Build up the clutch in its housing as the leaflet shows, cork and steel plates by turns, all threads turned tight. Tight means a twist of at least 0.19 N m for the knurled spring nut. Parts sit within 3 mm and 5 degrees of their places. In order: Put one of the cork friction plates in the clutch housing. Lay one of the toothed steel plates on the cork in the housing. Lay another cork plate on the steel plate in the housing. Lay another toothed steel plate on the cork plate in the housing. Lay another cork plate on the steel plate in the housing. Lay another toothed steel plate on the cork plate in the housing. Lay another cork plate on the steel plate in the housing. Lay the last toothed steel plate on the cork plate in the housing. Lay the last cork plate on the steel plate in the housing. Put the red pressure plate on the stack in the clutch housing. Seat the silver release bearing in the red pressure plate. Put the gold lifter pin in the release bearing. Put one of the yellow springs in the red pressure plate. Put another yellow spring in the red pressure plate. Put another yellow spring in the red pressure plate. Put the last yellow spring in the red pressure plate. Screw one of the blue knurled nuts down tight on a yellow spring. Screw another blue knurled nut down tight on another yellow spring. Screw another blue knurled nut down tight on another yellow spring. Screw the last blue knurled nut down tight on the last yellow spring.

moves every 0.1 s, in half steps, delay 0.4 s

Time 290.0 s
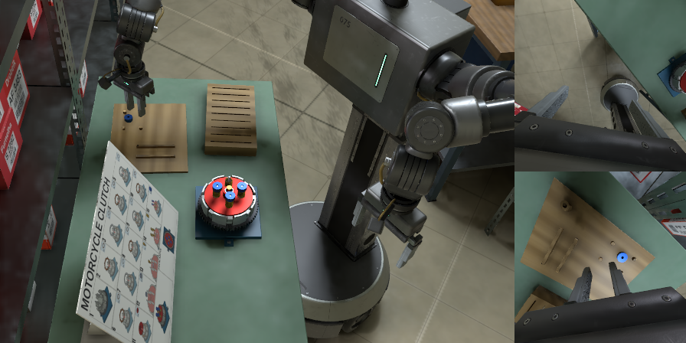C548 R433771545501600500410501543032e459668591 L578720402500600500438500579110e637630411

Re500502502
hold
hold
hold
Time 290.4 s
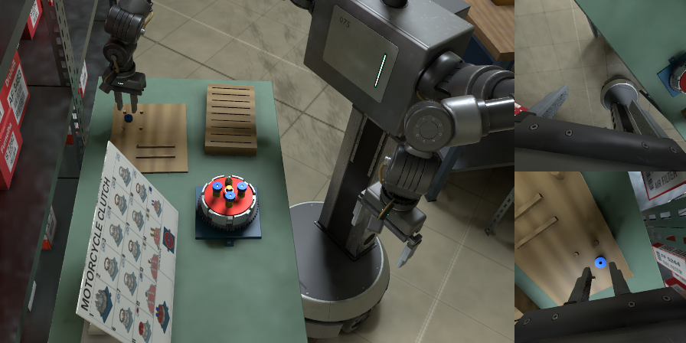C548 R429778551500600500402501518032e458674594 L578719402500600500438500579110e637630411

hold
R500500500
R500506500
R500516502e498516502
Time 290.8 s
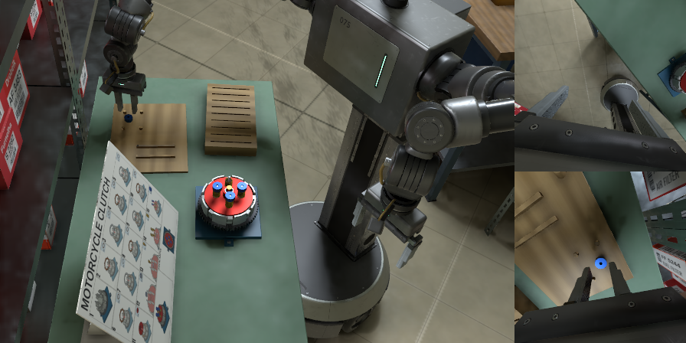C548 R429778551500600500402500518032e458675594 L578719402500600500438500579110e637630411

R500528502e496536500
R500538502e496542504
R500534500e498538498
R500524500500500502500e500526498
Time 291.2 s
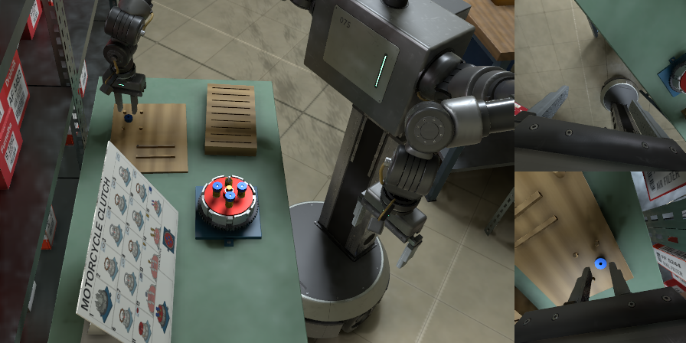C548 R429779551500600500402500518032e458675594 L578719402500600500438500579110e637630411

R500510500e500512500 Le500500500
Re500502500
R500498500500500500500
hold
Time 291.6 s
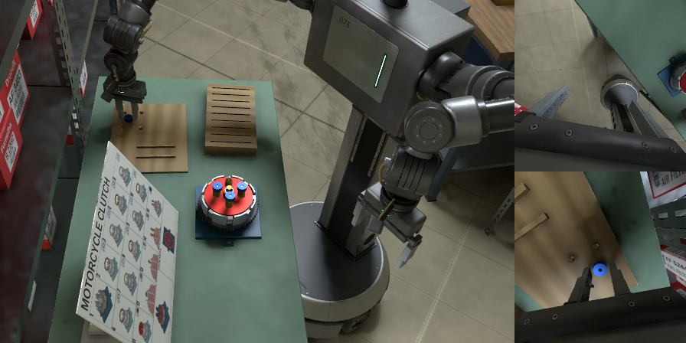C548 R428786551501600500402501518032e457682594 L578719402500600500438500579110e637630411

hold
R500498500500500500479
hold
hold
